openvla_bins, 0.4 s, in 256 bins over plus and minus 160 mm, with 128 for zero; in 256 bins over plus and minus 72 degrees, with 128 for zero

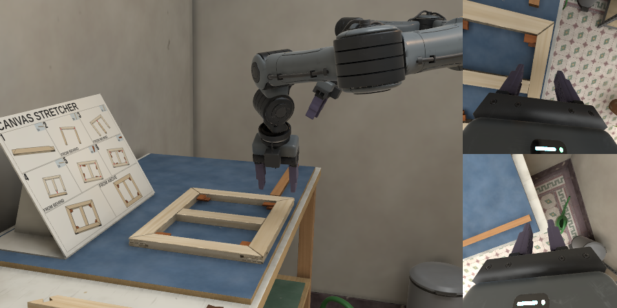R 262 -131 1686, -39 83 40, 45 -21 87, 32. L 106 67 1203, 9 82 57, 96 7 -26, 63. Base. Camera 460, 1 -97 -24

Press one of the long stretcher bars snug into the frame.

128 128 128 128 128 128 87 129 155 135 128 128 128 170 128 128 128
